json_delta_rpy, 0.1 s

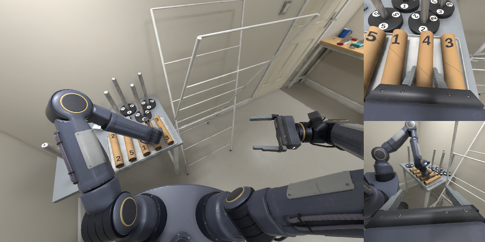R 307 -287 1020, 24 91 -33, 97 -19 17, 110. L 488 178 747, 57 26 -78, 41 -91 0, 41. Camera 48 -2 1419, 62 -1 -78, -2 -100 0

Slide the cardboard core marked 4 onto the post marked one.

{"left": {"position": {"x": -0.2, "y": -0.2, "z": 12.9}, "grip": 0.34}}
